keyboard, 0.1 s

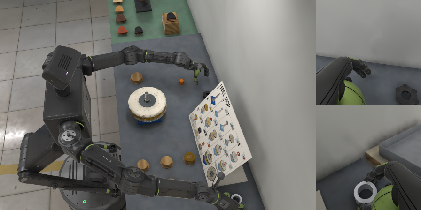R 322 1364 470, 46 79 42, 68 -1 -73, 41, tips 15 21 124, 24 77 125, 6 77 124, -10 40 61, -21 40 55. L 223 1299 1152, 23 95 -20, -67 1 -74, 70, tips 15 -4 124, 24 -89 125, 6 -89 125, -10 -40 66, -21 -39 60. Base. Camera 2182, -2 80 60, 100 2 0

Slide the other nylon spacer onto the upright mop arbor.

R> r5 x15
